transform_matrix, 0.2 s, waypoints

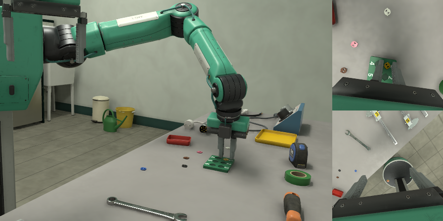R 526 107 297, 0 0 -100, 0 -100 0, 110. L 483 614 26, -15 21 -97, 80 60 0, 21. Camera 1143 0 326, -84 50 -20, 50 86 6
right matrix: 1.000 0.000 -0.003 0.526 0.000 -1.000 -0.002 0.107 -0.003 0.002 -1.000 0.297; gripper: 0.110
left matrix: -0.579 0.801 -0.154 0.483 0.773 0.599 0.210 0.614 0.260 0.003 -0.966 0.026; gripper: 0.021

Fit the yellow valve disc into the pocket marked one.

right matrix: 1.000 0.000 -0.001 0.526 0.000 -1.000 -0.001 0.107 -0.001 0.001 -1.000 0.297
left matrix: -0.637 0.752 -0.170 0.481 0.725 0.660 0.196 0.597 0.260 0.002 -0.966 0.040; gripper: 0.026
